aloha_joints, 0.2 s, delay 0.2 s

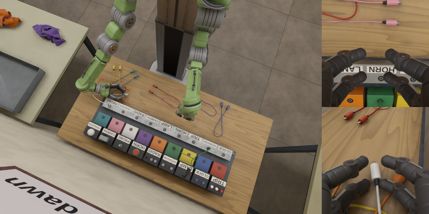R joints 22 22 22 20 97 -139 8, 437 -166 29, -29 83 -47, 94 33 0, 16, tips 18 -16 146, 18 16 146, -18 13 146, -18 -15 147. L joints 13 -27 74 67 62 -150 -41, 438 277 165, 0 0 -100, 0 100 0, 24, tips 18 20 147, 18 -20 147, -18 -20 147, -18 20 147. Torso joints 782. Base. Camera 704 236 1237, -23 -10 -97, -39 92 0
[0.221, -0.466, 1.284, 1.162, 1.082, -2.619, -0.716, 0.19, 0.018, 0.020, 0.147, 0.018, -0.020, 0.147, -0.018, -0.020, 0.147, -0.018, 0.020, 0.147, 0.390, 0.392, 0.376, 0.344, 1.694, -2.428, 0.136, 0.13, 0.018, -0.016, 0.146, 0.018, 0.016, 0.146, -0.018, 0.013, 0.146, -0.018, -0.015, 0.147, 0.782, 0.000, 0.000, 0.000]

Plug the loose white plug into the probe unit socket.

[0.221, -0.465, 1.284, 1.160, 1.083, -2.619, -0.715, 0.19, 0.018, 0.020, 0.147, 0.018, -0.020, 0.147, -0.018, -0.019, 0.147, -0.018, 0.019, 0.147, 0.389, 0.390, 0.376, 0.346, 1.694, -2.425, 0.137, 0.14, 0.018, -0.017, 0.146, 0.018, 0.017, 0.147, -0.018, 0.022, 0.147, -0.018, -0.016, 0.147, 0.781, 0.000, 0.000, 0.000]
